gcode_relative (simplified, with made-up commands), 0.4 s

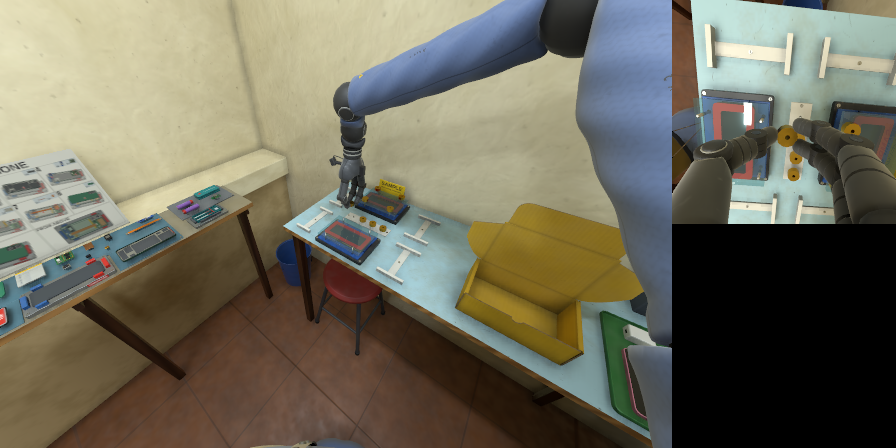R 840 41 104, 0 0 -100, 88 -48 0, 18, tips 0 -19 176, 15 20 177, -15 22 178. Base. Camera 141 8 581, 76 9 -64, 12 -99 0

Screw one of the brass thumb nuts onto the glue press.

G91 G1 X-33.2 Y14.8 Z1.1 A-0.2 B-0.1 C2.7 S3.3
